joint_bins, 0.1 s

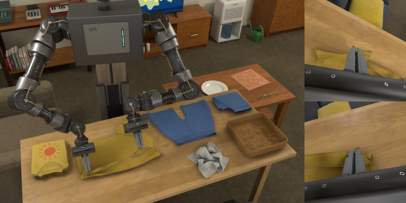R joints 59 27 -131 96 35 -59 87, 529 -155 828, 77 15 -61, 20 -98 1, 4. L joints 38 24 -80 112 -9 -96 110, 490 111 915, 66 14 -73, 34 -93 13, 4. Torso joints 868. Base. Camera 1495 19 2037, -76 11 -64, 15 99 0

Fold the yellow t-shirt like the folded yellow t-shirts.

128 128 128 128 128 128 128 12 126 128 132 127 128 129 122 0 128 128 128 128
